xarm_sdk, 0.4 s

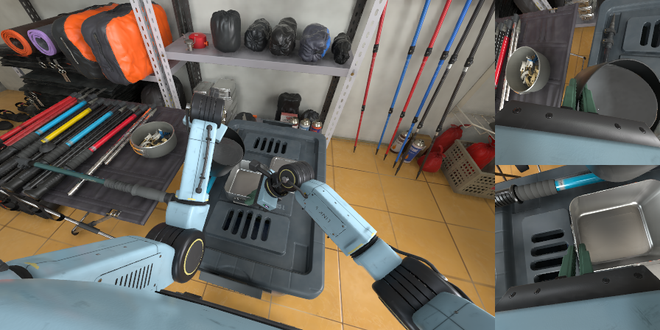R 438 94 493, 5 57 -82, 100 -3 4, 8. L 554 275 634, 49 37 -79, -3 -90 -44, 8. Camera 98 19 1048, 65 16 -74, 24 -97 0
right.set_servo_cartesian([437.5, 94.3, 492.9, 177.3, -34.9, 90.1])
right.set_gripper_position(64)
left.set_servo_cartesian([553.9, 275.5, 634.4, -151.0, -25.1, -15.2])
left.set_gripper_position(59)

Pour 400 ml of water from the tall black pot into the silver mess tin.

right.set_servo_cartesian([437.3, 94.2, 492.9, 177.1, -34.9, 90.1])
right.set_gripper_position(60)
left.set_servo_cartesian([552.6, 272.3, 634.0, -148.3, -24.9, -16.4])
left.set_gripper_position(11)
